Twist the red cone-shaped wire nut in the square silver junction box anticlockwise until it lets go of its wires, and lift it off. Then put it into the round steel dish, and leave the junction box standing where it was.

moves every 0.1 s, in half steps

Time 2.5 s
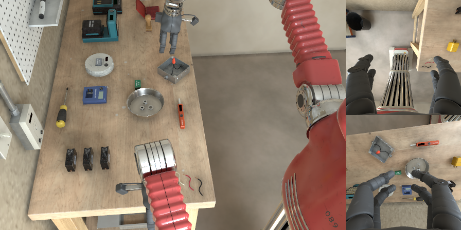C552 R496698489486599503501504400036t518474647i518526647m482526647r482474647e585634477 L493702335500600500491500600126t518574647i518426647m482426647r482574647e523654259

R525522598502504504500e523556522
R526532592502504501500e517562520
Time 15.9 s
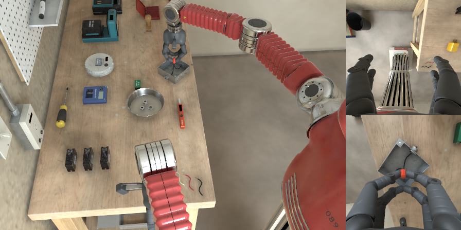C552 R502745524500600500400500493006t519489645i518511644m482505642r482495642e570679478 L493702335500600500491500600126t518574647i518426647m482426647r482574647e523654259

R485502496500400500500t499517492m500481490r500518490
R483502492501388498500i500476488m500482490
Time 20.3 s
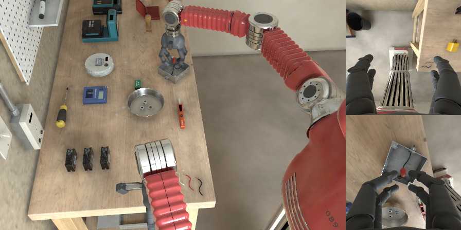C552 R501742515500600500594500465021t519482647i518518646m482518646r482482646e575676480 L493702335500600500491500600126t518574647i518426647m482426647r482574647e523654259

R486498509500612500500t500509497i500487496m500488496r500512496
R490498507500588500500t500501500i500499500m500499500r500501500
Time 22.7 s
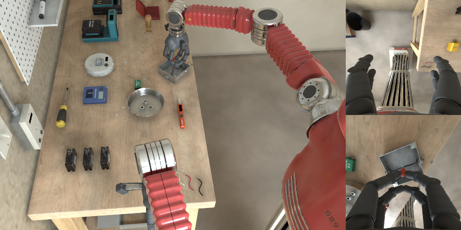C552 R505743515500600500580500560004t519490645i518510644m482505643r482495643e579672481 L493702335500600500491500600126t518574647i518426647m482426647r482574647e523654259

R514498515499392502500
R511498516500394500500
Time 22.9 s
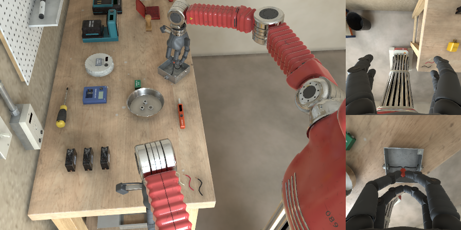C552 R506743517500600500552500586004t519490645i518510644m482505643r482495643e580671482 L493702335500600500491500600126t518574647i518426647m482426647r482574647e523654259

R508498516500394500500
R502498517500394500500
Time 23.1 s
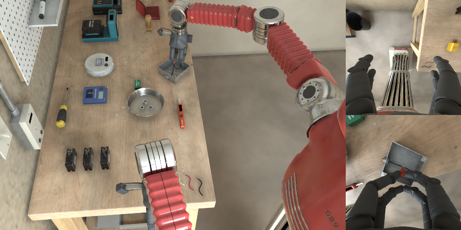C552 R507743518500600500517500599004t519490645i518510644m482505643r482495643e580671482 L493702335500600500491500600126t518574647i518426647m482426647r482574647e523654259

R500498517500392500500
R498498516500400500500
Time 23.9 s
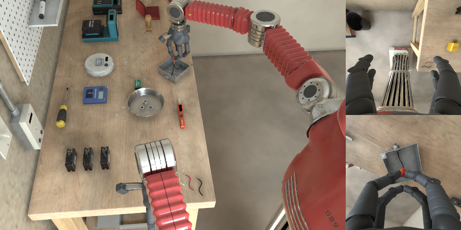C552 R506741522500600500442500581004t519490645i518510644m482505643r482495643e577674481 L493702335500600500491500600126t518574647i518426647m482426647r482574647e523654259

hold
hold
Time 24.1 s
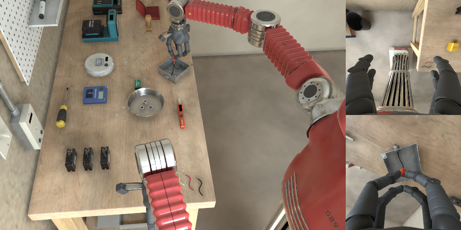C552 R506740522500600500442500581004t519490645i518510644m482505643r482495643e577674481 L493702335500600500491500600126t518574647i518426647m482426647r482574647e523654259

R503486500
R500474497
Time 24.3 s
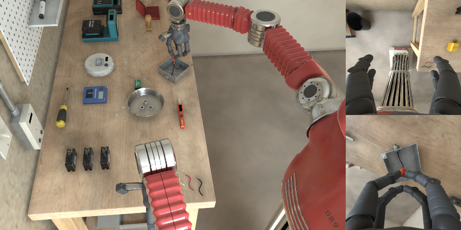C552 R506740522500600500442500581004t519490645i518510644m482505643r482495643e577673481 L493702335500600500491500600126t518574647i518426647m482426647r482574647e523654259

R492460484
R481456466501500498500
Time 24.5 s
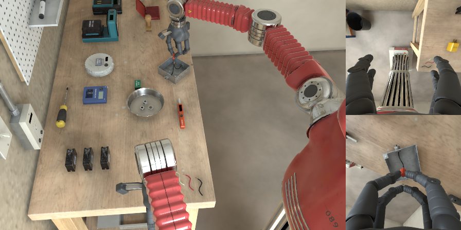C552 R505736521500600500442500581004t519490645i518510644m482505643r482495643e577673481 L493702335500600500491500600126t518574647i518426647m482426647r482574647e523654259

R464460441502500497500
R450470420504500495500
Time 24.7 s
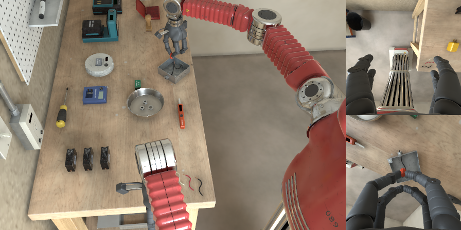C552 R502732515501600501442500581004t519490645i518510644m482505643r482495643e576673481 L493702335500600500491500600126t518574647i518426647m482426647r482574647e523654259

R440482403504500495500
R433490393504500495500
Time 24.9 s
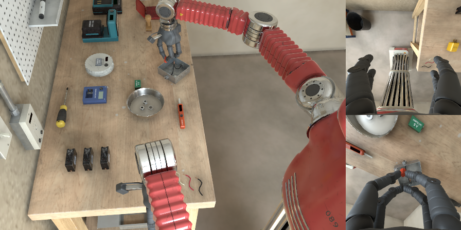C552 R496730506503600503442500581004t519490645i518510644m482505643r482495643e572675479 L493702335500600500491500600126t518574647i518426647m482426647r482574647e523654259

R431498389502500494500
R430506386502500494500
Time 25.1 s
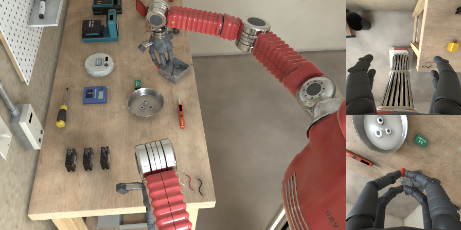C552 R489730494505600504442500581004t519490645i518510644m482505643r482495643e566678477 L493702335500600500491500600126t518574647i518426647m482426647r482574647e523654259

R431514389504500495500e427528461
R434522394504500495500
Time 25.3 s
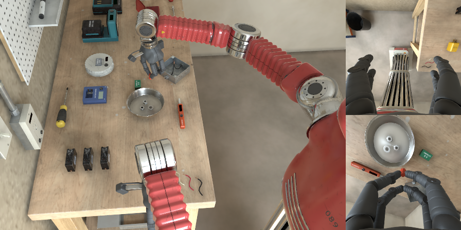C552 R481731482507600505442500581004t519490645i518510644m482505643r482495643e558682472 L493702335500600500491500600126t518574647i518426647m482426647r482574647e523654259

R442530407504500495500
R448542416504498495500
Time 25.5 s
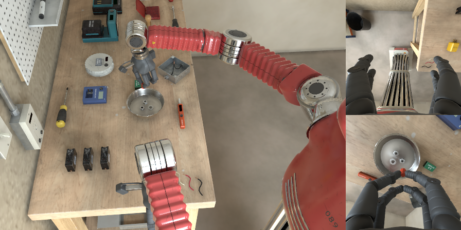C552 R475734472509599506442500582004t519490645i518510644m482505643r482495643e551684467 L493702335500600500491500600126t518574647i518426647m482426647r482574647e523654259

R462550440
R479552462501500498500
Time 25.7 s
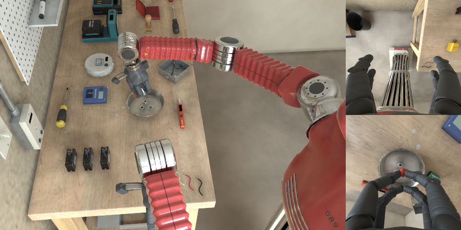C552 R470740465511599508441500581004t519490645i518510644m482505643r482495643e546687463 L493702335500600500491500600126t518574647i518426647m482426647r482574647e523654259

R494534485
R499510494
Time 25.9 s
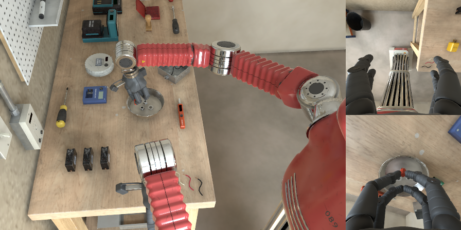C552 R469744463512599508442501581004t519490645i518510644m482505643r482495643e544689461 L493702335500600500491500600126t518574647i518426647m482426647r482574647e523654259

R502496501502500501500
hold
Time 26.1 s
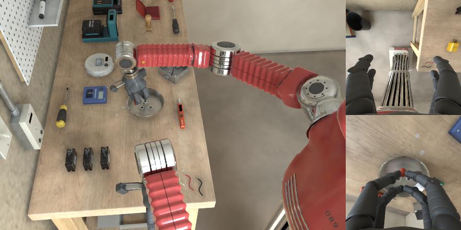C552 R469744463511599508442500581004t519490645i518510644m482505643r482495643e544689461 L493702335500600500491500600126t518574647i518426647m482426647r482574647e523654259

R502496501
hold
hold
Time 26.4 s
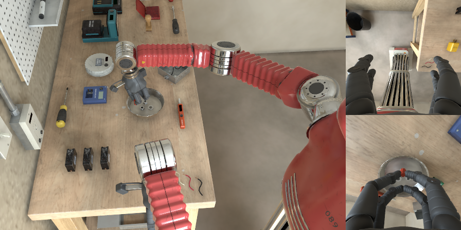C552 R469744463511599508442500581004t519490645i518510644m482505643r482495643e544689461 L493702335500600500491500600126t518574647i518426647m482426647r482574647e523654259

hold
R503496500
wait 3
R502512501
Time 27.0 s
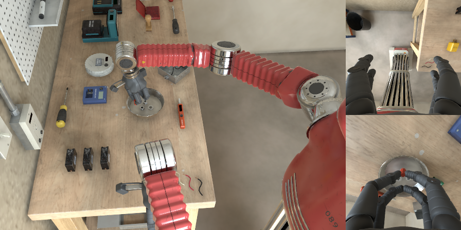C552 R469744463511599508442500581004t519490645i518510644m482505643r482495643e544689461 L493702335500600500491500600126t518574647i518426647m482426647r482574647e523654259

R503528502
R503538502
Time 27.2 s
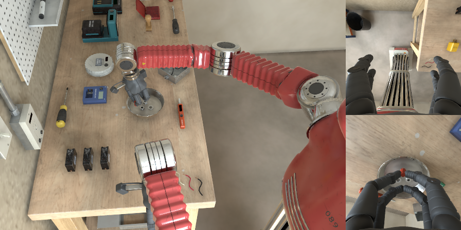C552 R469747463511599508442500581004t519490645i518510644m482505643r482495643e545690461 L493702335500600500491500600126t518574647i518426647m482426647r482574647e523654259

R502534501
R502528501
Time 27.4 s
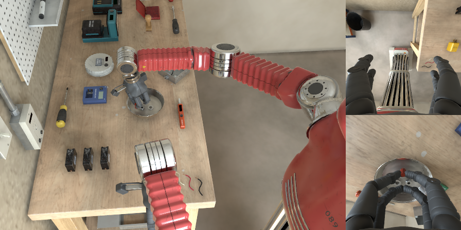C552 R469751464511599508442500581004t519490645i518510644m482505643r482495643e545691461 L493702335500600500491500600126t518574647i518426647m482426647r482574647e523654259

R503522500
R503514500
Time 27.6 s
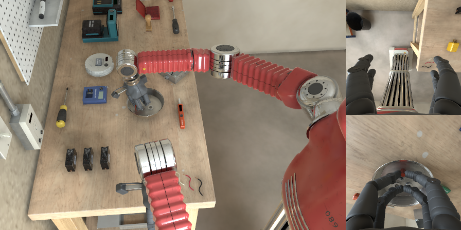C552 R469754464511599508442500581004t519490645i518510644m482505643r482495643e545692460 L493702335500600500491500600126t518574647i518426647m482426647r482574647e523654259

R501506498t500513494i501482492m500486493r500514493
R500500500t500504498i500494498m500495498r500505498
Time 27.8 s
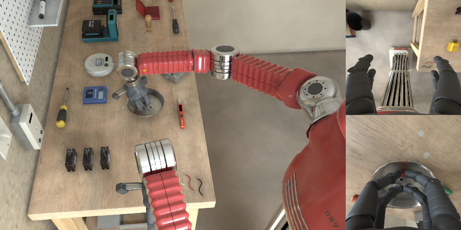C552 R469755464511599508442500581004t519490645i518510644m482505643r482495643e545693460 L493702335500600500491500600126t518574647i518426647m482426647r482574647e523654259

Rt500499500i500500501m500501500r500499500
Ri500501500
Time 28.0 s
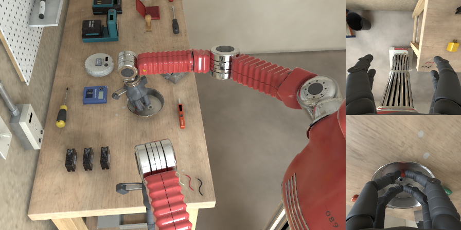C552 R469755464511599508442500581006t519489645i518511645m482506643r482494643e545693460 L493702335500600500491500600126t518574647i518426647m482426647r482574647e523654259

hold
Rt500499500i500501500m500501500r500499500
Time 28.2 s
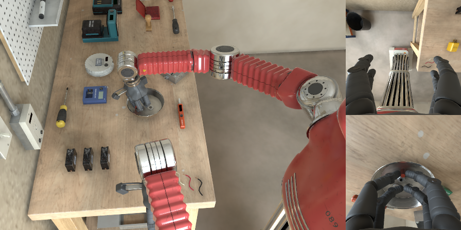C552 R469755464511599508442500581008t519488645i518512645m482507643r482493643e545693460 L493702335500600500491500600126t518574647i518426647m482426647r482574647e523654259

Rt500497500i500502499m500502500r500498500
Rt500496500i500504499m500503500r500497500
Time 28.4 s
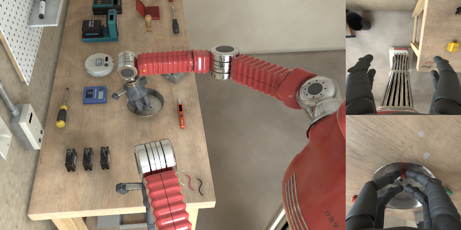C552 R469755464511599508442500581010t519487645i518512645m482508643r482492643e545693460 L493702335500600500491500600126t518574647i518426647m482426647r482574647e523654259

hold
Rt500497501i500504501m500506502r500494502
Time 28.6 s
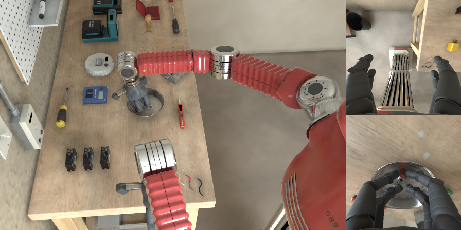C552 R469755464511599508442500581015t519484645i518515644m482510643r482490643e545693460 L493702335500600500491500600126t518574647i518426647m482426647r482574647e523654259

Ri500503502m500507503r500493503
Rt500498501i500503502m500508503r500493503
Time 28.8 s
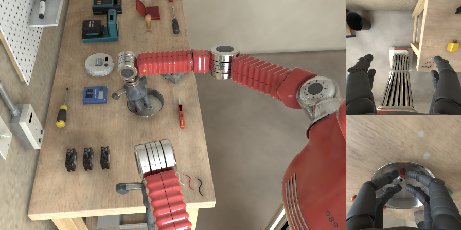C552 R469755464511599508442500581018t519483646i518517645m482513645r482487645e545693460 L493702335500600500491500600126t518574647i518426647m482426647r482574647e523654259

Rt500498501r500495502
Rr500496501
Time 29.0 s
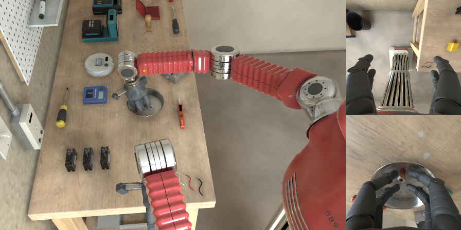C552 R469755464511599508442500581021t519481647i518518646m482518646r482483646e545693460 L493702335500600500491500600126t518574647i518426647m482426647r482574647e523654259

Ri500501500m500502500
R503494500
R503482500m500501500
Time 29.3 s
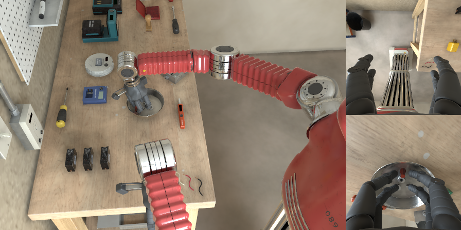C552 R469755464511599508442500581022t519481647i518519646m482519646r482481647e545693460 L493702335500600500491500600126t518574647i518426647m482426647r482574647e523654259

R502464501t500498500i500502500m500502500r500498500
R502442501499500502500t500495500i500505501m500505501r500495500
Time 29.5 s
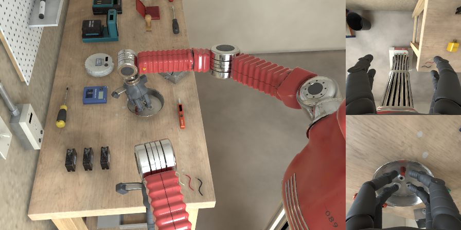C552 R469752464511599508442500581023t519481647i518519646m482519646r482481647e545692461 L493702335500600500491500600126t518574647i518426647m482426647r482574647e523654259

R503424500498500503500t500492500i500508501m500508501r500492500
R508410496496500505500t500490500i500511500m500511500r500490500
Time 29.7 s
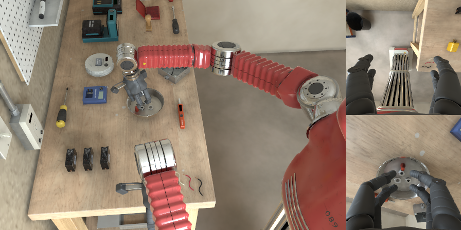C552 R469745464510599508442500581031t519476647i518523647m482523647r482477647e545689462 L493702335500600500491500600126t518574647i518426647m482426647r482574647e523654259

R516406489496500505500t500489500i500512500m500512500r500488500
R521414485496500505500t500489500i500512500m500512500r500488500
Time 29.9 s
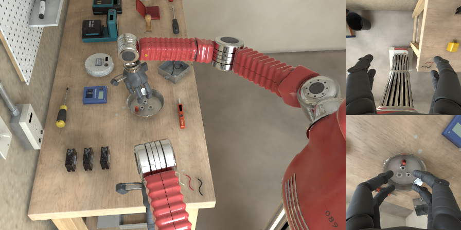C552 R470735463508599506442499581044t519470647i518530647m482530647r482470647e547686464 L493702335500600500491500600126t518574647i518426647m482426647r482574647e523654259

R522428484495500504500i500508500m500508500
R520448487
